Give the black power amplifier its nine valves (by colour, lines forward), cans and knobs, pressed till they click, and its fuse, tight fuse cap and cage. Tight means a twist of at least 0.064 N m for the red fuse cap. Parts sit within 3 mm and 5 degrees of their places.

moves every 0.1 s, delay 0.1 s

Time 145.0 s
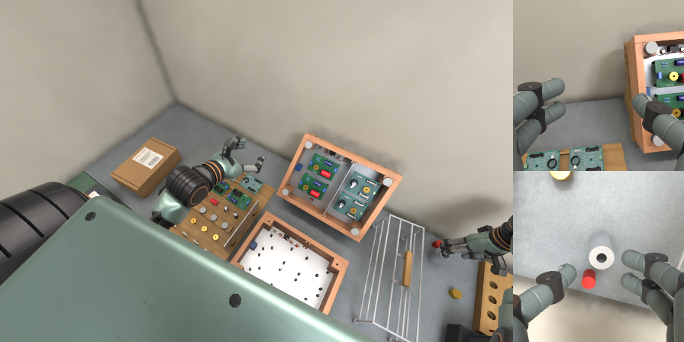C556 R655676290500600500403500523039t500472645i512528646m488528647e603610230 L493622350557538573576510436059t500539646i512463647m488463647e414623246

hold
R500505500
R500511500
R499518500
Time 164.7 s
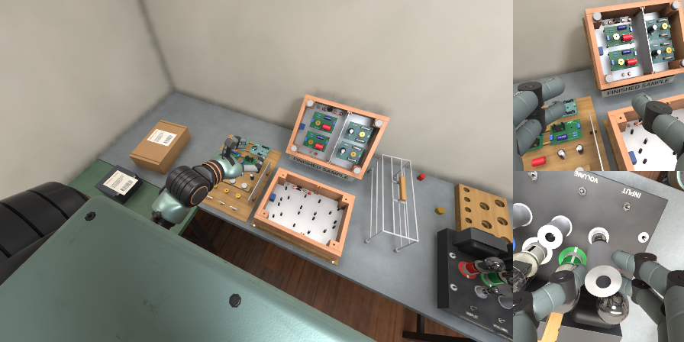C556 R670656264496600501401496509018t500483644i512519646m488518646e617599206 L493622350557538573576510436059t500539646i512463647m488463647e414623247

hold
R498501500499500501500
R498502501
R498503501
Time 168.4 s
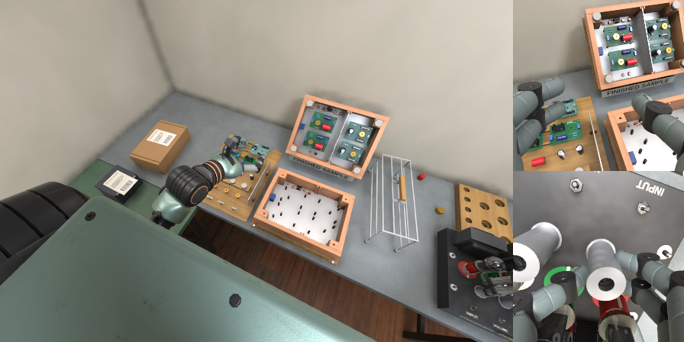C556 R670675265495600500401495509017t500485643i512521646m488518646e612604214 L493622350557538573576510436059t500539646i512463647m488463647e413623247

hold
R499498500t500527485i500475490m500476489
R499500500t500510496i500491497m500491497
Rt500499500i500501500m500501500
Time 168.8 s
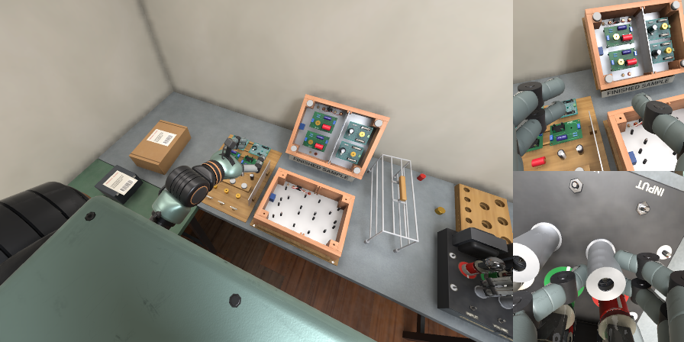C556 R670675265495600500401495509017t500485643i512521646m488518646e612604214 L493622350557538573576510436059t500539646i512463647m488463647e413623246

Rt500498500i500502500m500502500
Rt500497500i500503500m500503500
Ri500503500m500503500
R499499499t500498500
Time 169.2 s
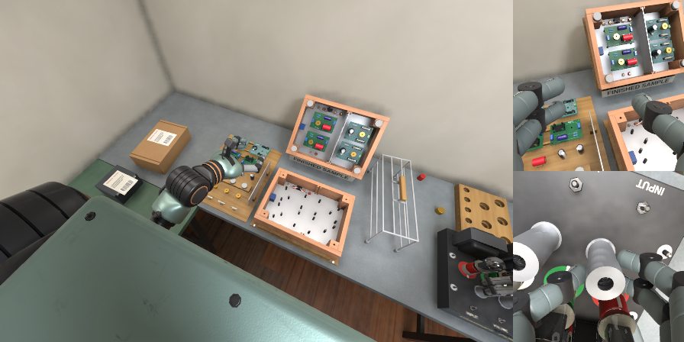C556 R670675265496600500401496509023t500482644i512524646m488520646e613604214 L493622350557538573576510436059t500539646i512463647m488463647e414623247

R499496499
R498489499500500499500t500497501i500499500m500502500
R498482499500500497500t500496501m500502500
R497477499500503497500t500495501m500502500
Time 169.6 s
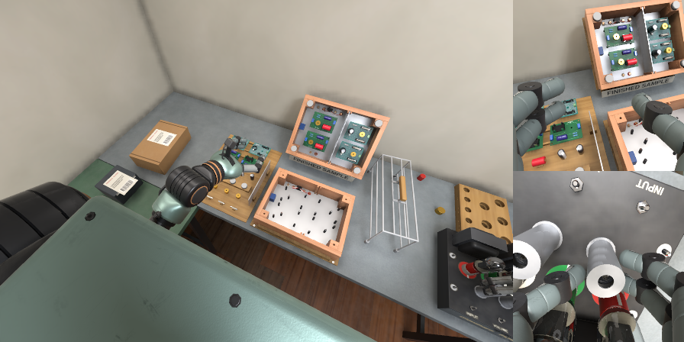C556 R670673265496600500401496509028t500480644i512526646m488523646e613604213 L493622350557538573576510436059t500539646i512463647m488463647e414623246

R496475499500507497500t500494501i500502500m500504500
R494475500500518498500m500503500
R490478500500529500500
R489481500500537500500
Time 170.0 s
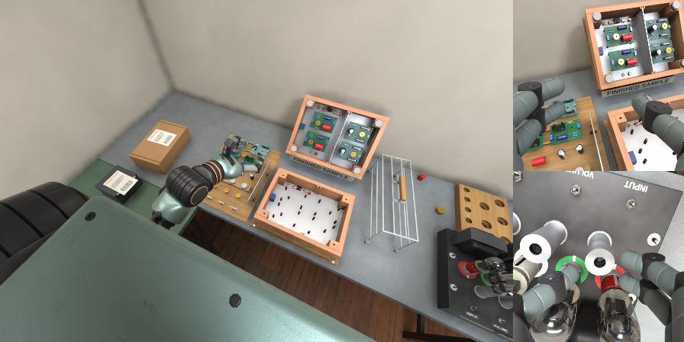C556 R669664265500600500402500522036t500473645i512526646m488526646e614603207 L493622350557538573576510436059t500539646i512463647m488463647e414623247

R488483500500541500500
R488484502500542500500
R488486502500543501500
R489488503499543500500
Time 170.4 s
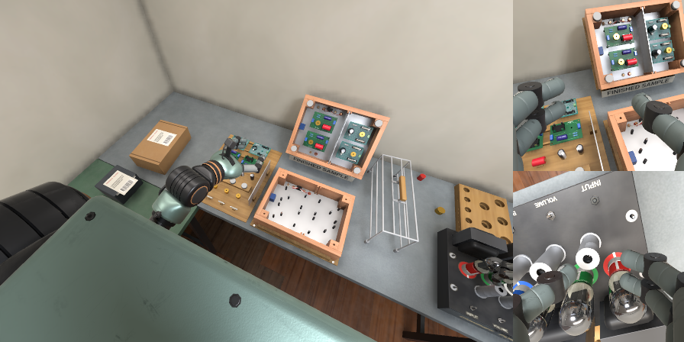C556 R665657265500600500429500570037t500472645i512527646m488527646e615601203 L493622350557538573576510436059t500539646i512463647m488463647e414623247

R490489504499543500500
R491491506500541500500
R492492505500538500500
R494494503500529500500
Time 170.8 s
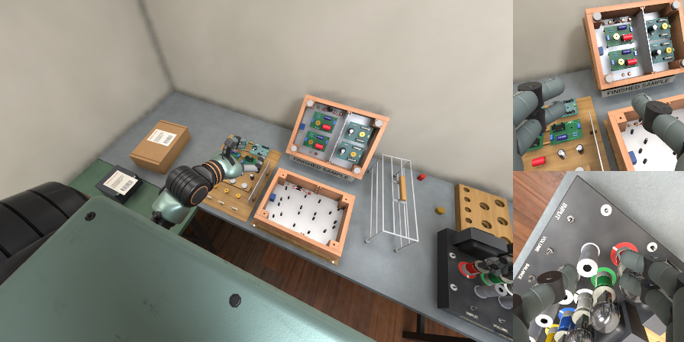C556 R661653267500600499482501598037t500472645i512527646m488527646e615601203 L493622350557538573576510436059t500539646i512463647m488463647e414623247

R495496502499521500500
R497497501500511500500
R498499500500504500500
R499499499
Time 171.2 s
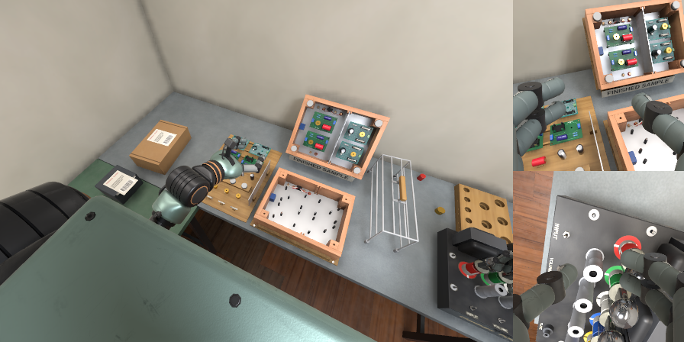C556 R659651268499600498512502599037t500472645i512527646m488527646e615601204 L493622350557538573576510436059t500539646i512463647m488463647e414623247

hold
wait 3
R498498500
hold
hold
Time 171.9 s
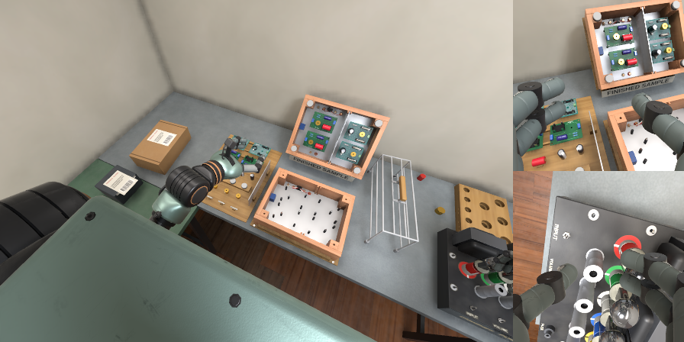C556 R659651268499600498514502599037t500472645i512527646m488527646e615601204 L493622350557538573576510436059t500539646i512463647m488463647e414623247

hold
B500498500
B502492502
B505483504
B509472506
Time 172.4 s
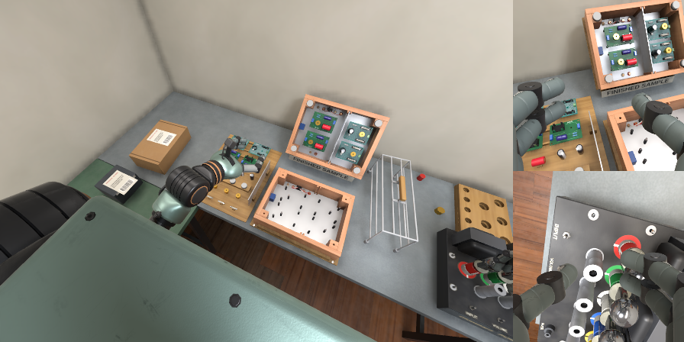C556 R659651268499600498514502599037t500472645i512527646m488527646e616601204 L494622350557538573576510436059t500539646i512463647m488463647e415623246

B512463507
B514456509
B515449511
B517443513
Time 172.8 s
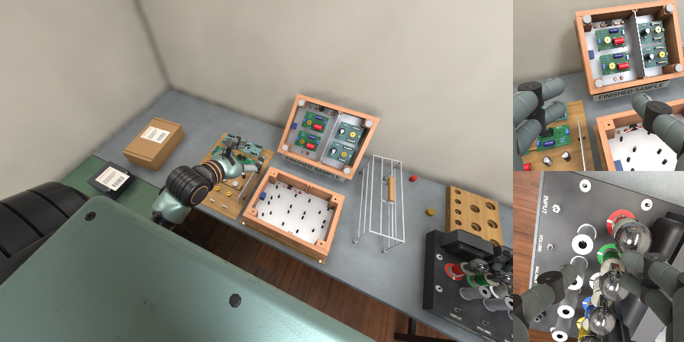C556 R659651269499600498514502599037t500472645i512527646m488527646e615602204 L494622350557538573576510436059t500539646i512463647m488463647e415623247

B519437514
B521434514
B521432514
B522430515
